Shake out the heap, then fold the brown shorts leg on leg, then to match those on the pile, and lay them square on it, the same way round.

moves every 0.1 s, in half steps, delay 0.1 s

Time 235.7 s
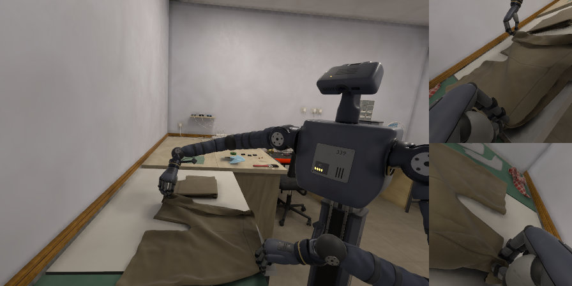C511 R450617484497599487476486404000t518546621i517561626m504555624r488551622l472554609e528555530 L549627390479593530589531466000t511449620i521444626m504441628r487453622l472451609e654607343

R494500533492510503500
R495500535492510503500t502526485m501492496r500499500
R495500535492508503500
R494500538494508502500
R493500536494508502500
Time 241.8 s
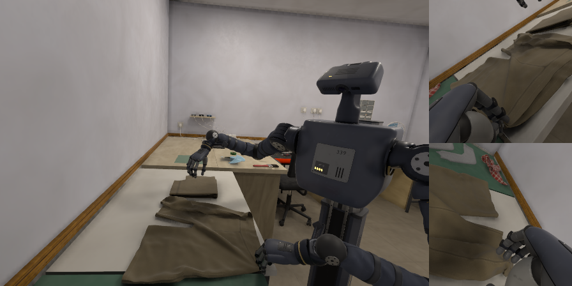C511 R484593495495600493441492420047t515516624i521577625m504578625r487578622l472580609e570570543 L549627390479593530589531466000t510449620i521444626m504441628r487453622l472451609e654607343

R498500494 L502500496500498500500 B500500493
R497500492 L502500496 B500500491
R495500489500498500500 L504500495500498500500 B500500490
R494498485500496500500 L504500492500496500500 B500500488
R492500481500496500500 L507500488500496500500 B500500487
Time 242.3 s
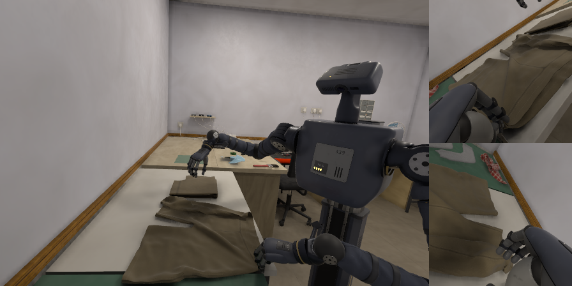C511 R485593497495600493440492421047t515516624i521577625m504578625r487578622l472580609e571569545 L548627391479593530589531465000t510449620i521444626m504441628r487453622l472451609e652607342

R493500478498496501500 L508500487500496500500 B500500485
R490498475498496501500 L508500487500496500500 B500500484
R488500472500494500500 L508500487500494500500 B500500482
R487500470500494500500 L510500483500494500500 B500500481
R486500468500494500500 L511502480500494500500 B500500480
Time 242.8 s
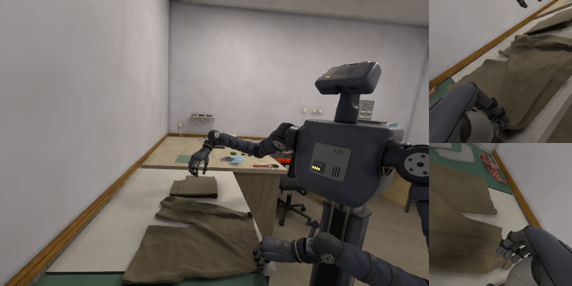C511 R486593499495600493439491422047t515516624i521577625m504578625r487578622l472580609e573568548 L548627392480593530588531464000t510449620i521444626m504441628r487453622l472451609e651606339

R485498464500492500500 L511502480500492500500 B500500479
R483500461500492500500 L513500479500492500500 B500500478
R482500459500492500500 L511500478500492500500 B500500478
R482500459500492500500 L511500478500492500500 B500500477
R482500456498492501500e466476504 L513500477500492500500 B500500476
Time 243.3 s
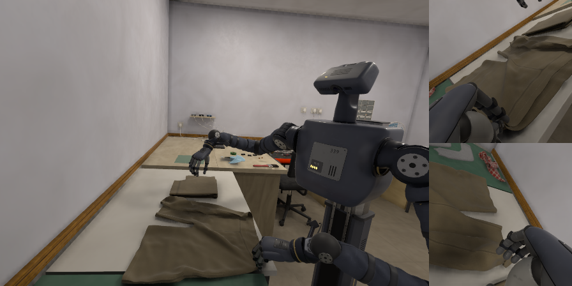C511 R486593500495600494438492422047t515516624i521577625m504578625r487578622l472580609e573564553 L547627393480593531588531463000t510449620i521444626m504441628r487453622l472451609e649604336

R482500456498492501500 L515500475500492500500 B500500476
R482498456500490500500 L515500475500490500500 B500500476
R479498454500490500500 L514502474500490500500 B500500476
R479500454500492500500 L515502475500492500500 B500500476
R480500453498492501500 L515500475500492500500 B500500476
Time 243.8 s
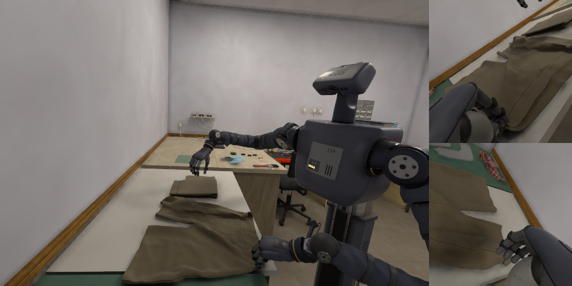C511 R487593501495600494437492423047t515516624i521577625m504578625r487578622l472580609e573556558 L547627394480593531587531463000t510449620i521445626m504441628r487453622l472451609e647602332

R481500455498490501500 L515500475499490498500 B500500476
R480500456500490500500 L514500474499490498500 B500500476
R480500456500492500500 L515500475500490500500 B500500477
R480498456501492502500e457440498 L514500474500492500500 B500500478
R481498455501490502500 L514500474500492500500 B500500480
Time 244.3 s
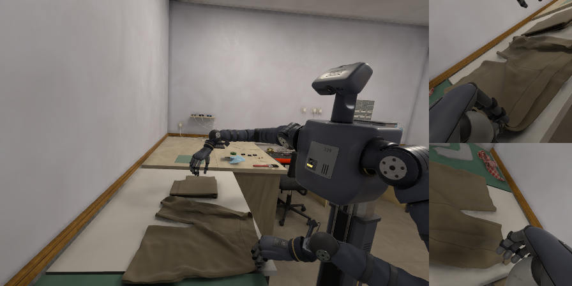C511 R487593502495600494437492422047t515516624i521577625m504578625r487578622l472580609e572544563 L547627394480593531587531462000t510449620i521445626m504441628r487453622l472451609e645599329

R482500456498490501500 L513500477500492500500 B500500481
R482500459498492501500 L513502477500492500500 B500500481
R482500464500494500500 L513502479500492500500 B500500482
R485500467500494500500 L511500480500492500500 B500500484
R486500466500494500500 L511500480500492500500 B500500486
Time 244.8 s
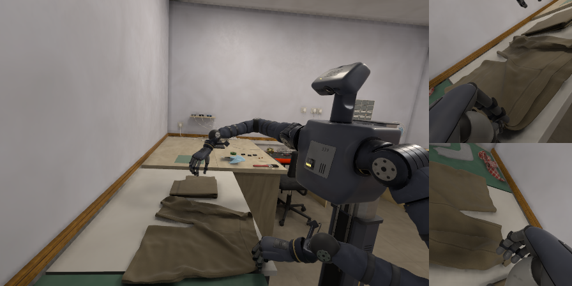C511 R486593501495600494438492422047t515516624i521577625m504578625r487578622l472580609e568529563 L547627393480593531588531463000t510449620i521445626m504441628r487453622l472451609e645596326

R488500467500494500500 L509500482500494500500 B500500487
R487498470498494501500 L509500484500496500500 B500500488
R488500475498494501500 L507500486498494501500 B500500490
R490500478e475476485 L508500487 B500500492
R492500481500496500500 L508500490500496500500 B500500494
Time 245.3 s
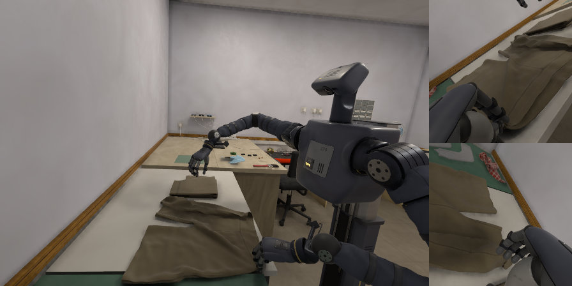C511 R486593499495600493439491422047t515516624i521577625m504578625r487578622l472580609e565521561 L548627392479593530588531464000t510449620i521445626m504441628r487453622l472451609e646593325

R493498483500496500500 L506500491 B500500495
R495500486 L504500492500498500500
R496500491500498500500 L503500493500498500500
R497500492 L502500496
R498500494 L502500496500498500500
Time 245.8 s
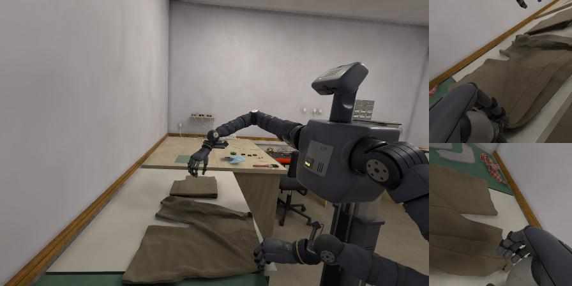C511 R485593497495600493440492421047t515516624i521577625m504578625r487578622l472580609e563519560 L548627391479593530588531465000t510449620i521445626m504441628r487453622l472451609e647592324

R498498494
hold
R500500500
hold
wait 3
R500502500e497494499 L500502500e501492502
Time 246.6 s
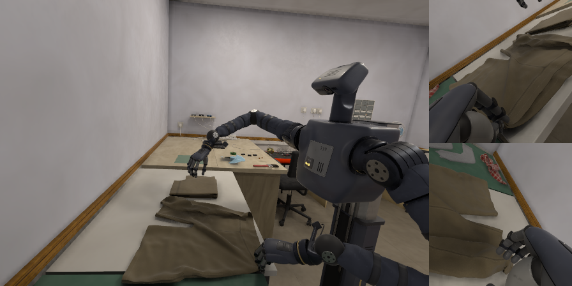C511 R485593496495600493440491421047t515516624i521577625m504578625r487578622l472580609e562519559 L548627391479593530589531466000t510449620i521445626m504441628r487453622l472451609e647592324

Re493486497 Le502486503
Re492480496 Le503480505
Re491478497 Le503474505
Re489476495 Le503470508
Re487474495 Le503468508
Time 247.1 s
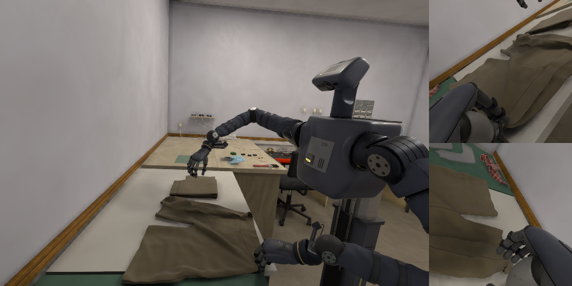C511 R485593496495600493440491421047t515516624i521577625m504578625r487578622l472580609e560514559 L548627391479593530589531466000t510449620i521445626m504441628r487453622l472451609e648586326

Re487472495 Le502466506
Re487472495 Le500466507
Re487474495 Le500466507
Re487476495 Le497468507
Re488476493 Le499472506
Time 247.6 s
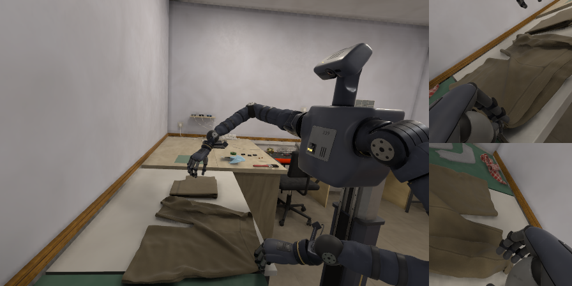C511 R485593496495600493440492421047t515516624i521577625m504578625r487578622l472580609e556506557 L548627391479593530589531466000t510449620i521445626m504441628r487453622l472451609e647577327

R500498500e487474492 L500498500e498476504
Re487474492 Le498480504
hold
Re495488496
hold
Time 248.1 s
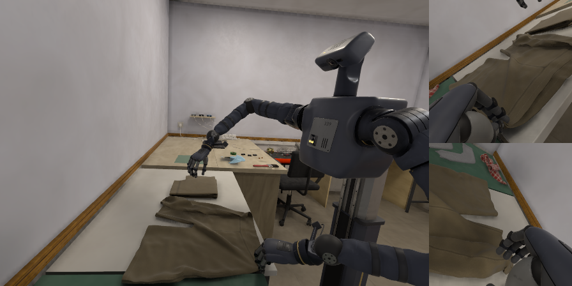C511 R485593496495600493440492421047t515516624i521577625m504578625r487578622l472580609e554501555 L549627391479593530589531466000t510449620i521445626m504441628r487453622l472451609e647572328

hold
hold
hold
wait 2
R506500505502500499500
R515500514503500498500
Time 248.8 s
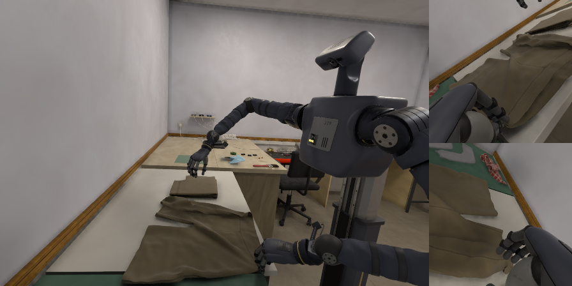C511 R485593497495600494440492421047t515516624i521577625m504578625r487578622l472580609e554501555 L548627391479593530589531466000t510449620i521445626m504441628r487453622l472451609e647572328

R523502523504500495500
R533504531505498494500
R545508537507498493500
R555512542508500490500e544508526
R564518541507500488500
